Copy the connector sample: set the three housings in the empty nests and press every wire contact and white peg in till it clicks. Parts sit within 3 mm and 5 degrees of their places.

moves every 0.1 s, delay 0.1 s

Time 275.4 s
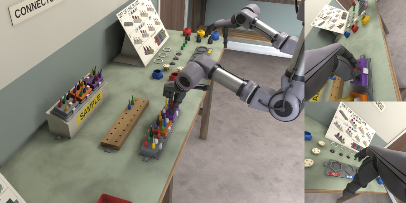C534 R580655629481597513425477562096t515488623i526605624m505606625r484606622l460602603e662634552 L522677515480598496518500402002t515463624i521446625m505445626r488457555l472460551e605634456

Lt500501500m500499500
Li500499500
Lt500500499i500499500m500499500
Li500498500m500498500
Lt500503499i501494500m500494499r500500501
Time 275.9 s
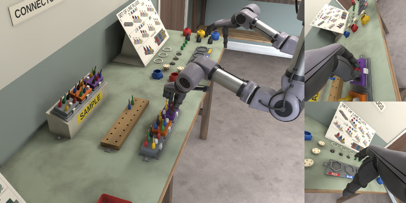C534 R580656629481597513425477562096t515488623i526605624m505606625r484606622l460602603e662634552 L522678515480598496519500402007t515466624i521445625m505443626r488457555l472460551e605634456

Lt500504500i501494500m500493499r500502505l500501504
Lt500504500m500496499r500501505
L500498500t500502501i500497501m500499500r500501505l500501504
L500489500t500499501r500501506l500501504
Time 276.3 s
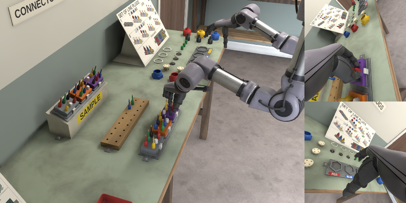C534 R580656629481597513425477562096t515488623i526605624m505606625r484606622l460602603e662634552 L522678515479598496519500402016t515469624i522439625m505437625r488459559l473461554e605634456

L499479500l500501504
L497469500r500501504l500501504
L493466502500498500500
L474473508500493500500
